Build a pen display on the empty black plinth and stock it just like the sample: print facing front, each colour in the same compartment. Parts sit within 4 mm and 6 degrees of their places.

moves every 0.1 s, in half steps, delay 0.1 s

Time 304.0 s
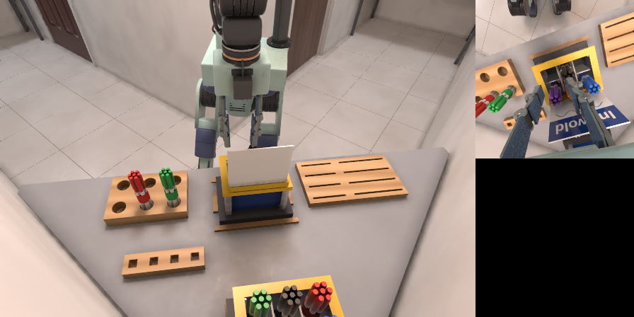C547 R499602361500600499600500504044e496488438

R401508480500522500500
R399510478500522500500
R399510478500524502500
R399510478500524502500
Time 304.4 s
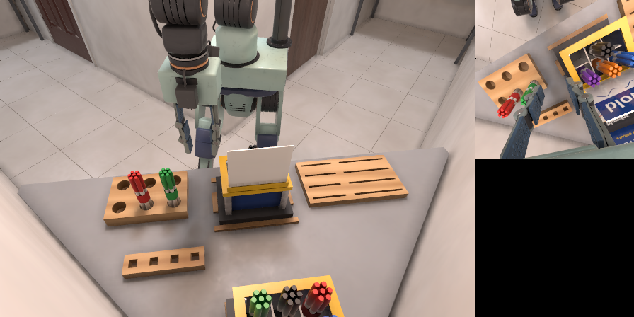C547 R477604357500600500599500487044e490490433

R399508480498522502500
R399508480498522500500
R403510479498522500500
R416514481500520502500
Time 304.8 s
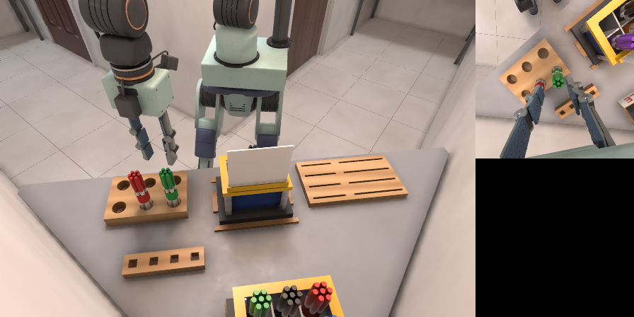C547 R455606353500600500595499470044e483494426

R433518487500516502500
R458520493498510502500
R481518497
R496514499
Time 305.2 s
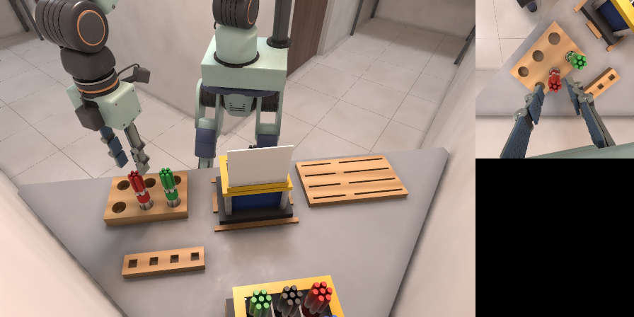C547 R443610350500600500592500461044e476499421

R500508498500500500500
hold
hold
hold
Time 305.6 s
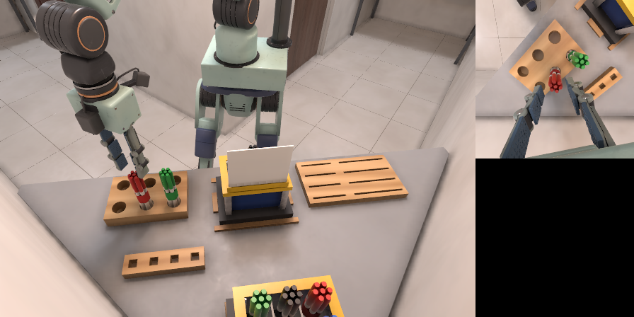C547 R442611350500600500592500460044e476500420

R500508500
R500516500
R500526500
R500530500
R500526500
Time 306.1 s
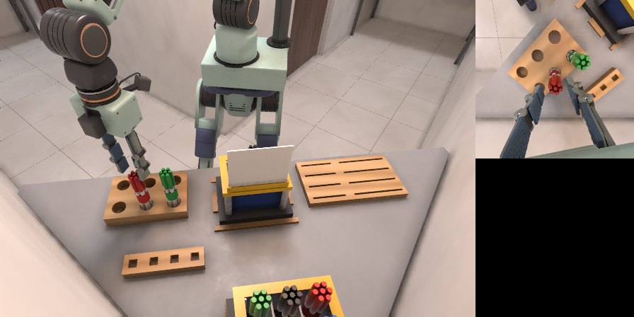C547 R442614350500600500592500461044e475501419

R502516500
hold
hold
R500500500500500500460
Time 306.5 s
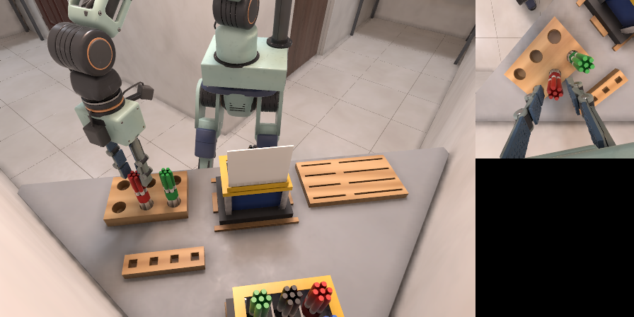C547 R443618350500600500592500461044e475502417

R500500500500500500460
R500500500500500500460
R500498500500500500468
hold
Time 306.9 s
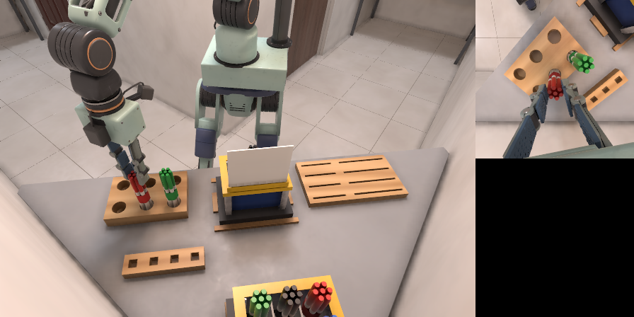C547 R443618350500600500592500461027e475502417

hold
hold
R500490500
R500478500
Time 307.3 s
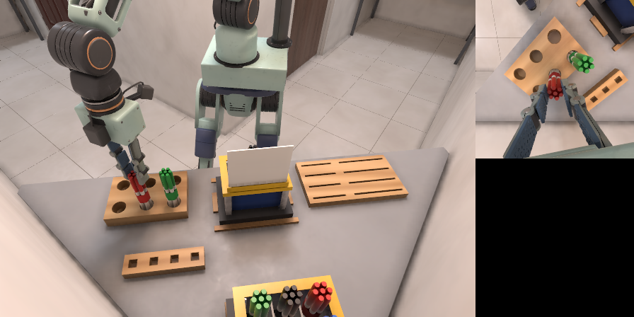C547 R443618350500600500592500461026e475502417

R500464500
R500454500
R500440500
R502426502
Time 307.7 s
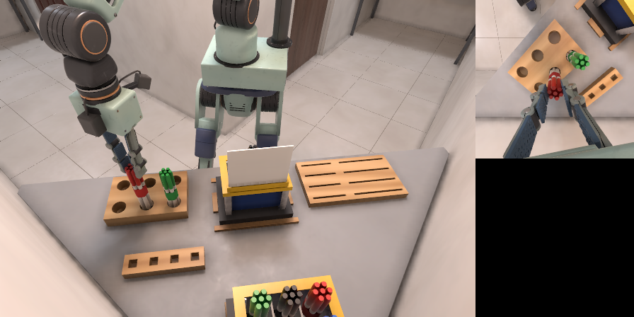C547 R443613350500600499592500461026e476500420

R509412503
R517400503
R529402505
R542408509
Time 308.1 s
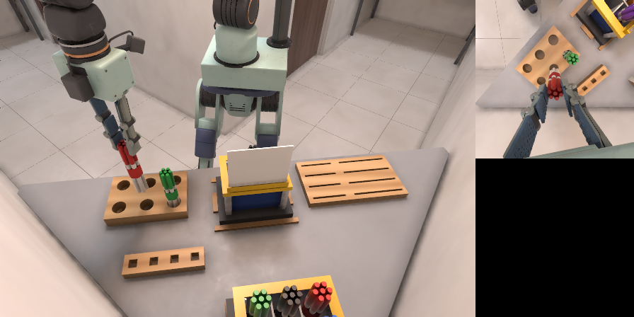C547 R444592350499600499592500460026e480495426

R559418513
R573430514
R586450516
R594468519
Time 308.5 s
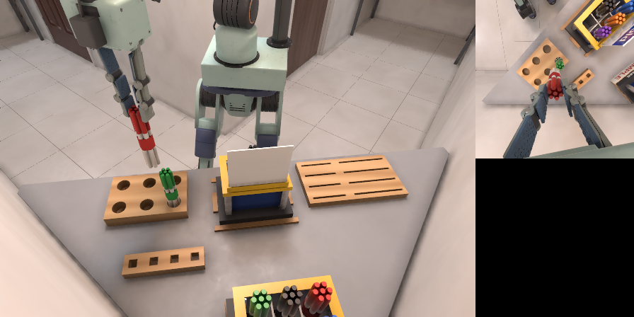C547 R457574353499600499592500461026e487490435

R601486522
R603496522
R603500522
R603500522
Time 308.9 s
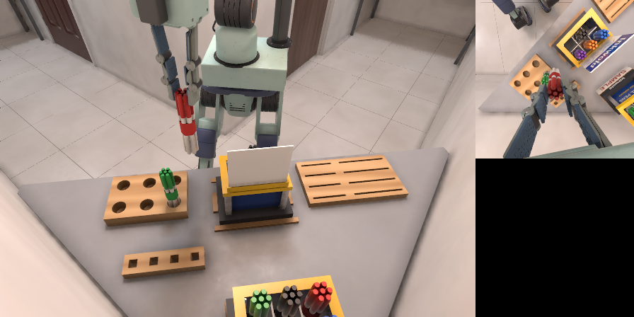C547 R478570357499600499592500460026e493486443

R601502522
R603502520
R603502520
R597504521
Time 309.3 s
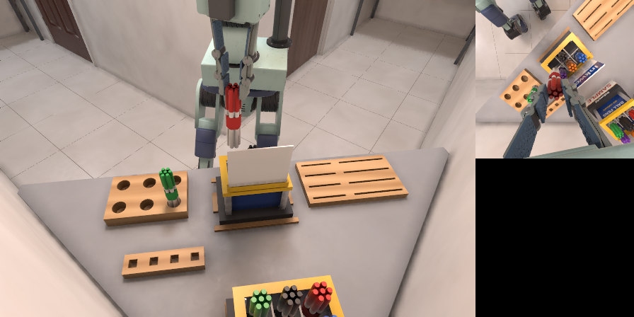C547 R501570362499600499592500460026e498485449

R580508517
R557514513
R530518507
R512520502
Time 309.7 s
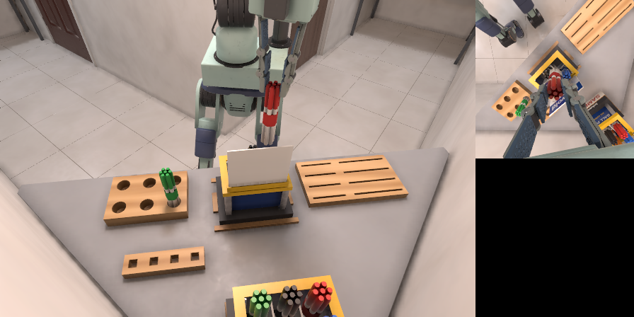C547 R518572365499600499592500461026e500485450

R502512500
hold
R500500500
hold
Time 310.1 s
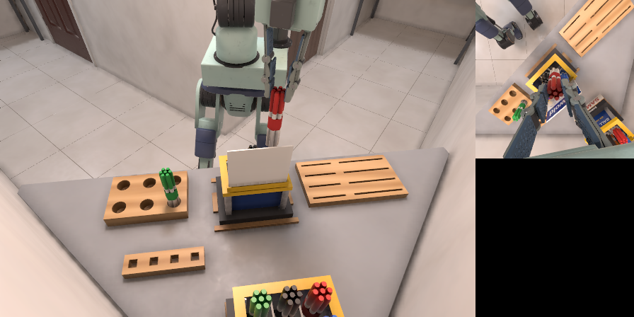C547 R520575366500600499592500460026e501485449

R500502500
R500510500
R500520500
R500540500
R500558500
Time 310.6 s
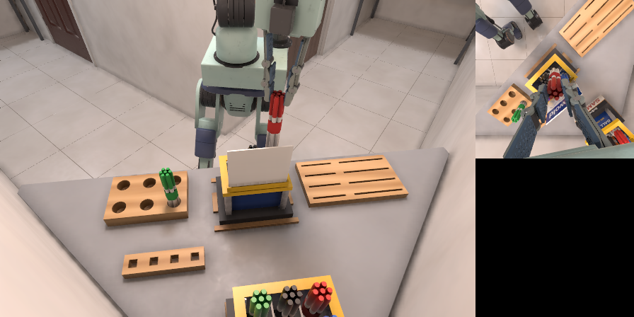C547 R520578366500600499592500460026e501485449

R500560498
R500554500
R500556500
R500560500
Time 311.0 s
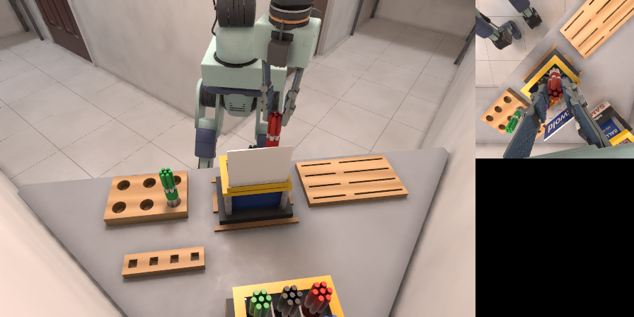C547 R520591366500600500592500461026e501486444

R500568500
R500570500
R500566500
R500554500
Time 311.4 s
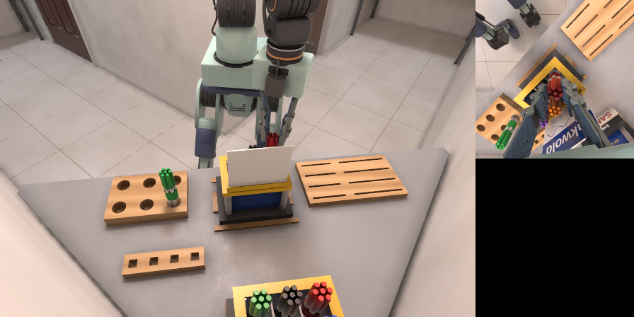C547 R520604365500600500592500461026e501488438

R500536500
R500520500
R500508500
hold
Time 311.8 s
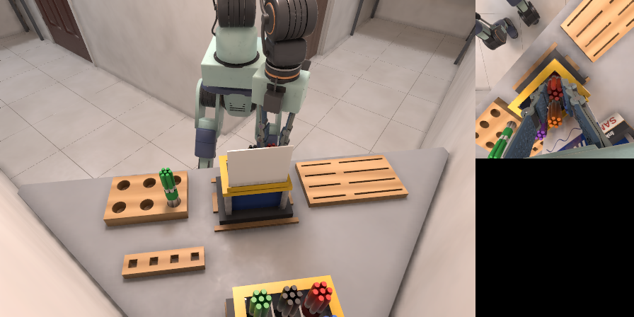C547 R520613365500600499592500461026e501490433

hold
R500500500500500500510
R500500500500500500506
hold
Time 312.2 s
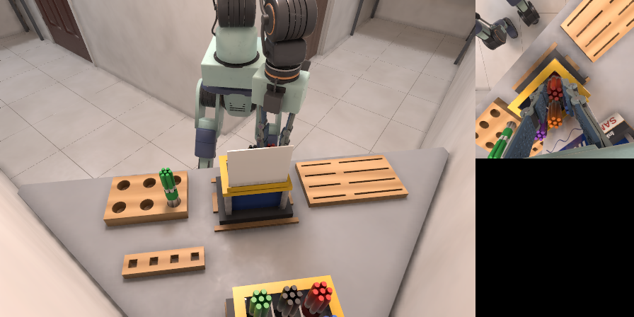C547 R520613365500600499592500461032e501490433

hold
R500494500
R500484500
R500470500
R498458498500498500500
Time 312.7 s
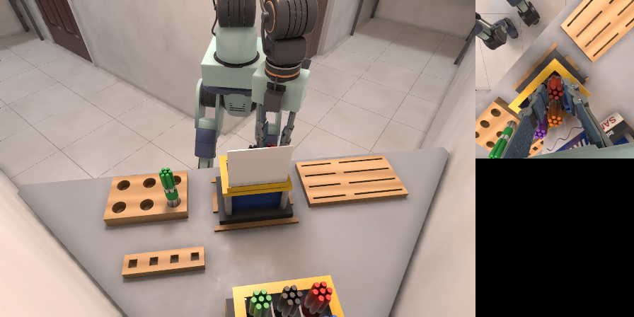C547 R520612365500600499592500461032e501489434

R483458495500492500511
R462468492500482500500
R445482487500474500500
R435496484500468500500
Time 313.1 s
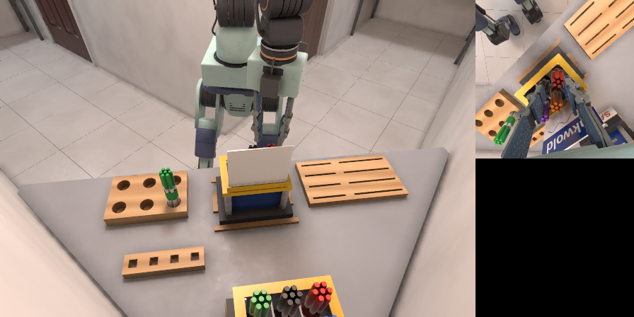C547 R516603364500600499594500467043e500488438

R426504484502464500500
R424508484500464502500
R424508482500464502500
R426506482500462500500
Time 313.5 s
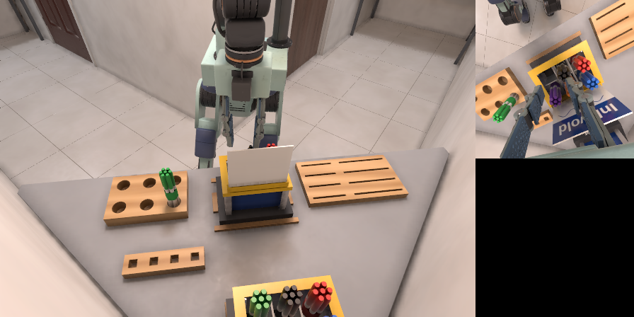C547 R501603361500600500600500492044e496488437

R426506484500464500500
R426506484498464502500e467510485
R428506483498464502500
R426508484500464500500
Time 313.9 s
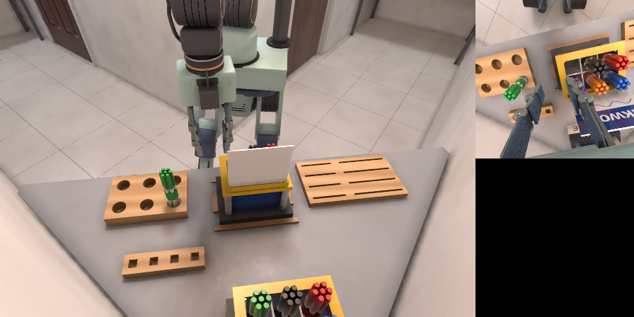C547 R484605357500600500598500520044e489490433

R426508484500464500500
R426508484500464500500
R433510485500466502500
R439516486498470502500
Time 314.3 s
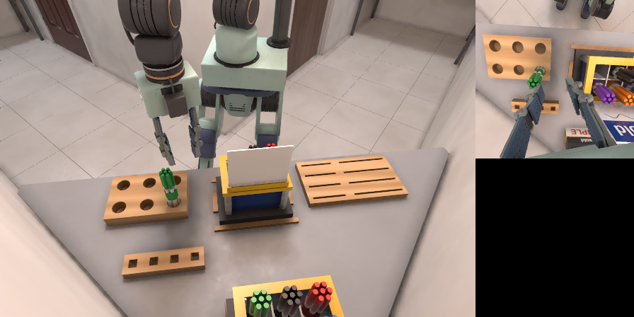C547 R468606354501600500589499546044e482493429

R458520491498480500500
R477522496500490500500
R493516497500496502500
R500508498
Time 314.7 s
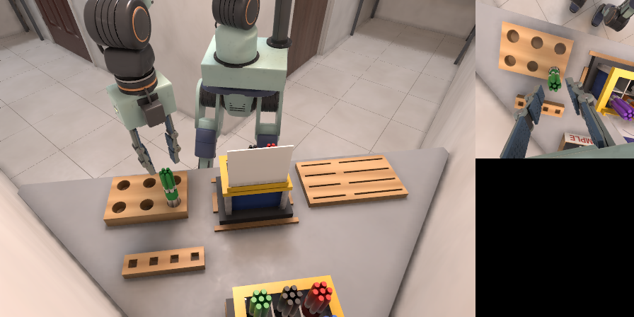C547 R458610352501600500581500559044e476496426

hold
hold
hold
R500508500
R500516500
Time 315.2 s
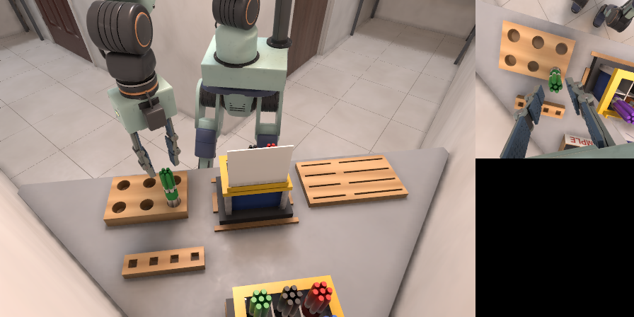C547 R458611352500600500580500560044e476497425

R500526500
R500530500
R500526500
R500516500
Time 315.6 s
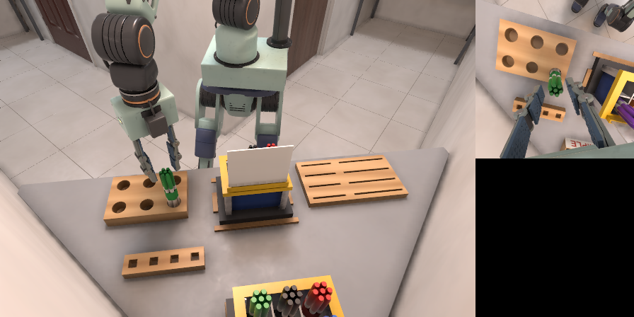C547 R458616352500600500580500560044e475498423

hold
hold
R500500500500500500460
R500500500500500500460
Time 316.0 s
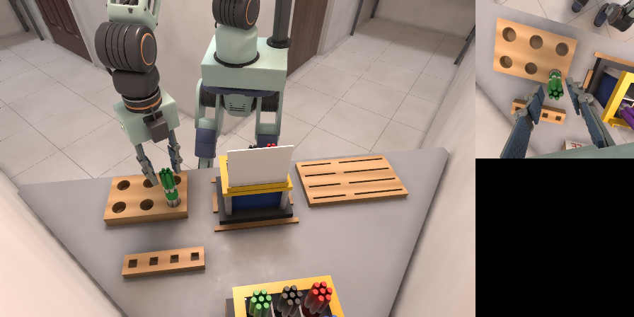C547 R458618352500600500580500560044e475499422

R500500500500500500460
R500500500500500500466
hold
hold
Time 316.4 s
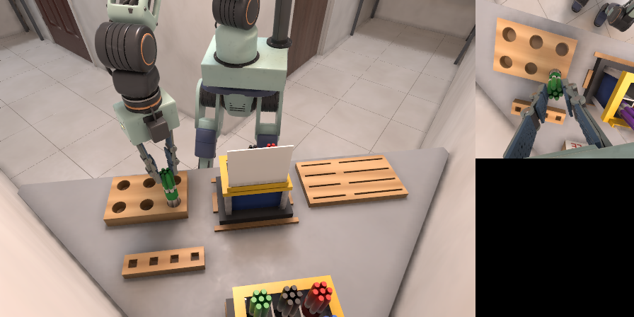C547 R458619352500600500580500560027e475499422

R500498500
R500488500
R500476500
R500464500
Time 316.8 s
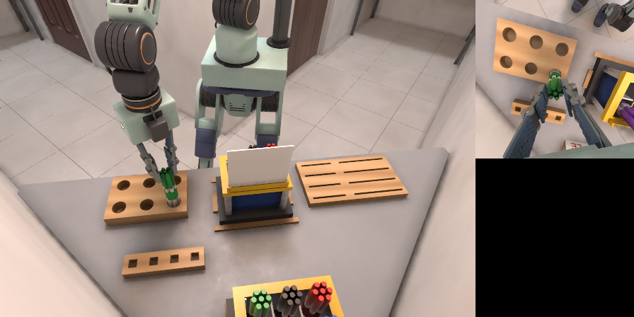C547 R458618352500600500580500560026e475499423

R502456500
R511446502
R521436507
R543432513
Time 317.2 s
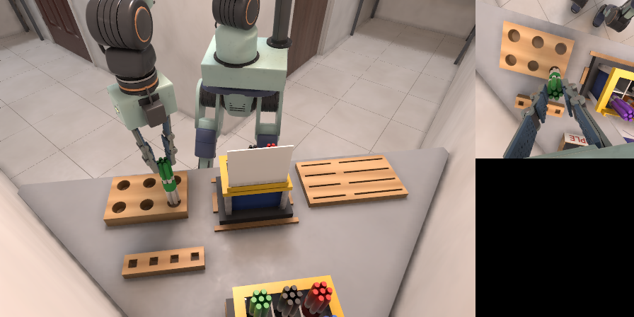C547 R459610352500600500580500560026e477496427

R562430518
R575430522
R577432522
R577434522
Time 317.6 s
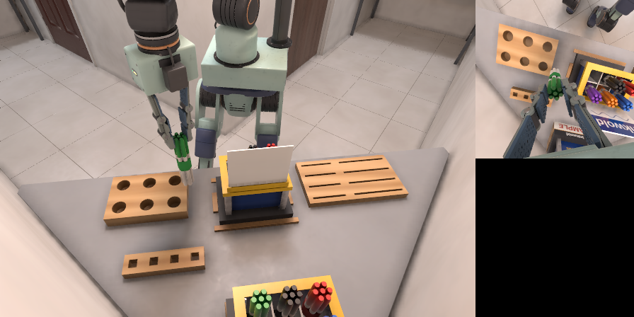C547 R472593355499600499580501560026e485490436

R577436522
R575438522
R568444519
R553462516
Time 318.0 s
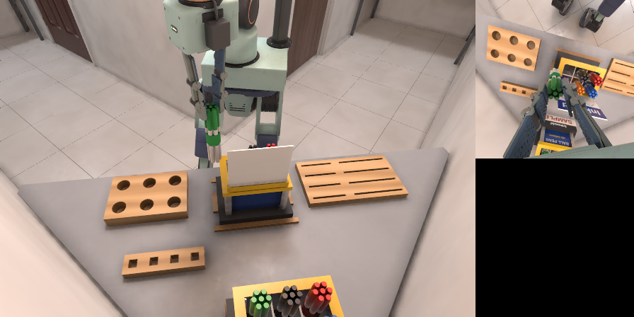C547 R488579360499600499580501560026e493486445

R538482510
R521500507
R509510503
R500510500
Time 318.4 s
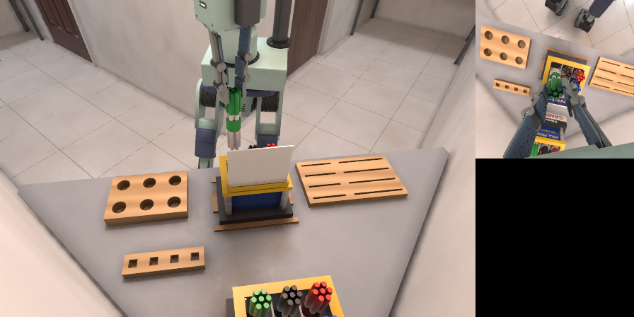C547 R497574363500600500580500560026e495485449

hold
hold
R500500500
R500502500
R500510500
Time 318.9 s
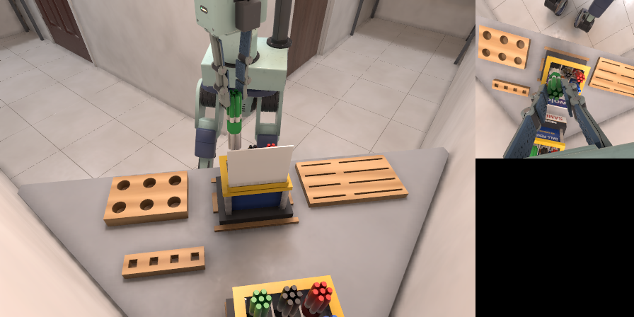C547 R497575363500600500580500560026e495485449

R500522500
R500540498
R500556498
R500558500
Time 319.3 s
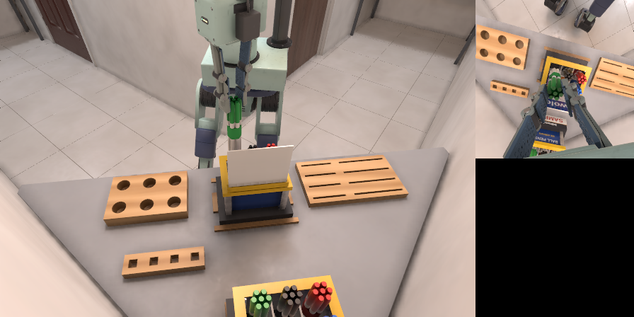C547 R497580363500600500580500560026e495485447

R500554500
R500556500
R500562500
R500568500
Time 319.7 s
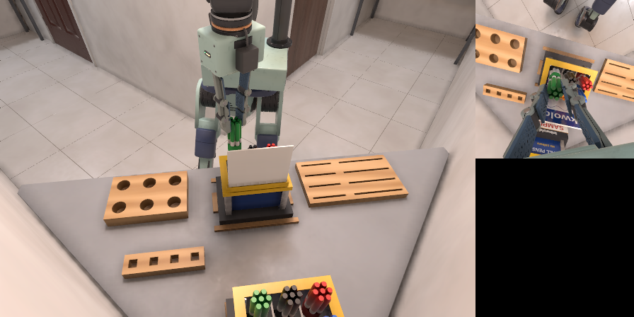C547 R497593363500600500580500560026e493487442

R500572500
R500564500
R500554502
R500536502
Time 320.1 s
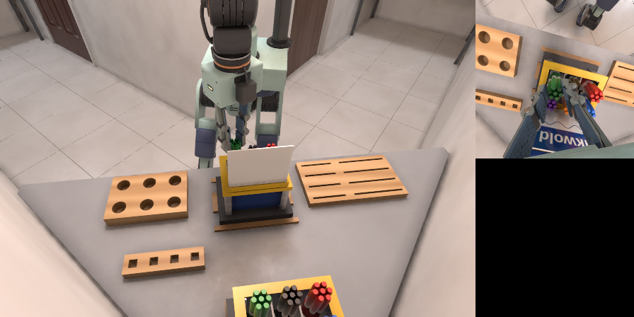C547 R497606363500600500580500560026e491489435

R500520500
hold
hold
R500502500500500500510
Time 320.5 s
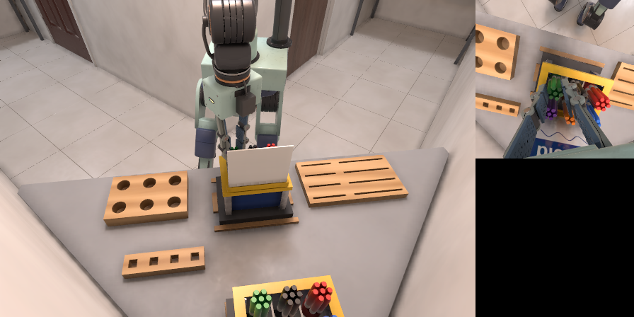C547 R497613363500600500580500560026e491490433

R500502500500500500506
hold
hold
R500498500
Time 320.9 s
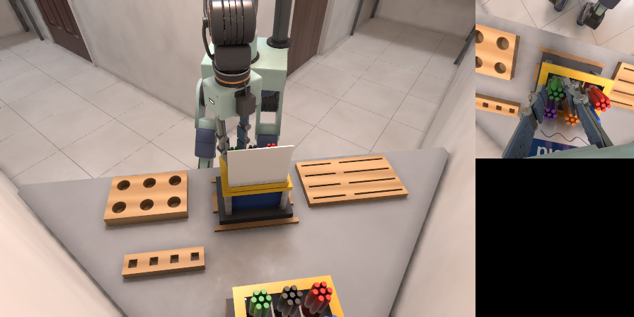C547 R497613363500600500580500560033e491490432

R500488500
R500476500
R500460500
R500444500500500500537
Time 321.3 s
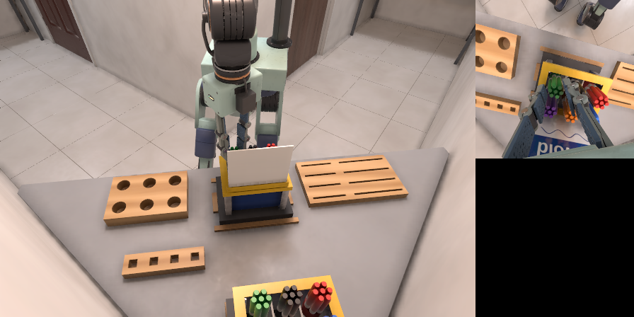C547 R497611363500600500580500560033e491490434

R496426501
R488416500
R474414500
R460422501
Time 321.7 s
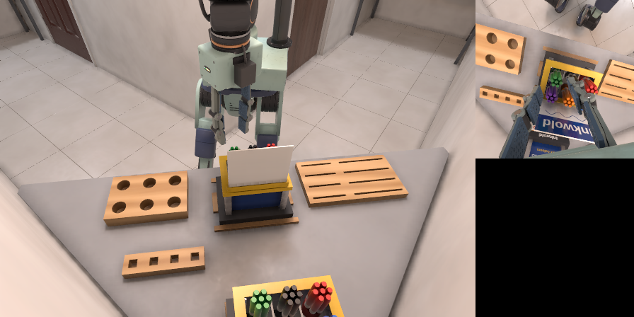C547 R496595363500600499580501560055e493487442

R449442500
R445466501
R456486501
R472496501
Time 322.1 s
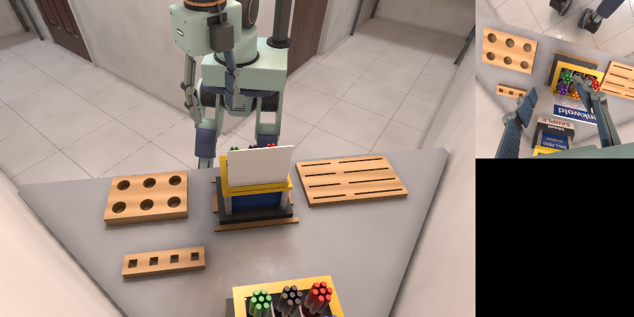C547 R486582363500600499580500560070e493486447

R486500500
hold
hold
hold
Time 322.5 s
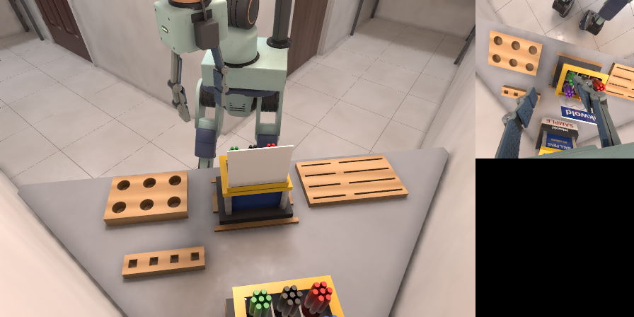C547 R482582363500600500580500560070e492486447

hold
hold
hold
hold
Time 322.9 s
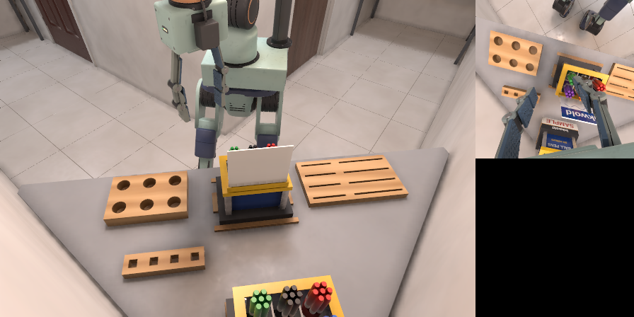C547 R482582363500600500580500560070e492486447

hold
hold
hold
hold
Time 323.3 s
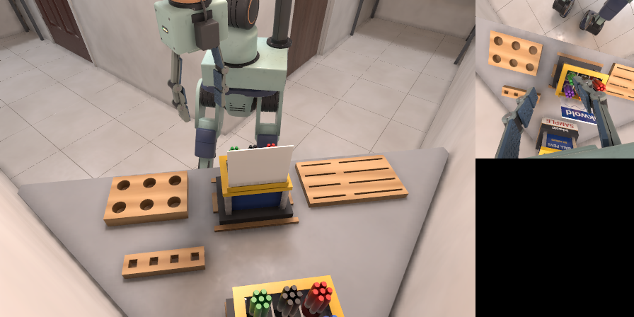C547 R482582363500600500580500560070e492486447

done
